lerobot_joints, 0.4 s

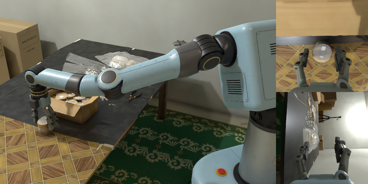R joints 67 -6 53 82 -73 5, 749 37 543, 23 97 -5, 4 5 100, 77. L joints 51 68 40 58 -90 86, 417 802 459, -1 -1 -100, -75 -66 1, 79. Torso joints 15. Camera -774 849 1269, 81 -32 -50, -36 -93 1
{"right_j1.pos": 66.9, "right_j2.pos": -5.7, "right_j3.pos": 53.0, "right_j4.pos": 81.6, "right_j5.pos": -73.2, "right_j6.pos": 5.3, "right_grip.pos": 74, "left_j1.pos": 50.8, "left_j2.pos": 68.0, "left_j3.pos": 39.7, "left_j4.pos": 58.2, "left_j5.pos": -90.0, "left_j6.pos": 85.5, "left_grip.pos": 76, "t1.pos": 15.2}

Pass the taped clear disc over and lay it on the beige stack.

{"right_j1.pos": 66.9, "right_j2.pos": -5.7, "right_j3.pos": 52.9, "right_j4.pos": 81.6, "right_j5.pos": -73.2, "right_j6.pos": 5.3, "right_grip.pos": 74, "left_j1.pos": 52.8, "left_j2.pos": 70.6, "left_j3.pos": 42.1, "left_j4.pos": 58.4, "left_j5.pos": -94.4, "left_j6.pos": 86.5, "left_grip.pos": 86, "t1.pos": 15.3}
